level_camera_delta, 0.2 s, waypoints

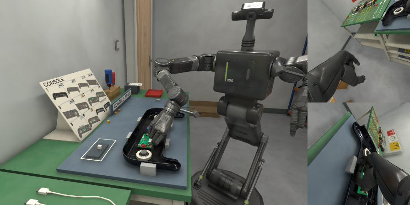R 13 410 669, -36 92 13, -34 0 -94, 0, tips 17 37 106, 19 55 108, 6 43 71, -10 41 62, -21 39 56. L 452 261 520, 0 100 0, 69 -1 72, 24, tips 15 -20 125, 15 -74 126, 6 -44 74, -10 -40 66, -21 -39 59. Base. Camera 428, 0 32 95, 100 -1 0

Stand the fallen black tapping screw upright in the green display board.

R500493500500499500500t500503499i500498499m500500500r500499501l500500500 L500500500500499501501t500500500i500500500m500500500r500500499l500500499 B500500500
